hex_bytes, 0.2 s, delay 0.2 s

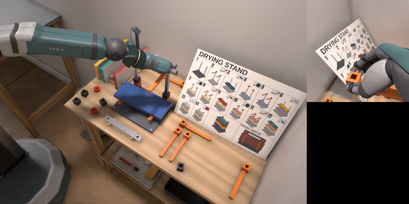R 62 621 651, 40 71 58, 83 0 -56, 20, tips 15 28 124, 24 63 126, 6 63 125. Base. Camera 874, 0 79 61, 100 -1 0

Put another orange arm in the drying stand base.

70E8028ED800800800F3D800800800800800800800800800800800800
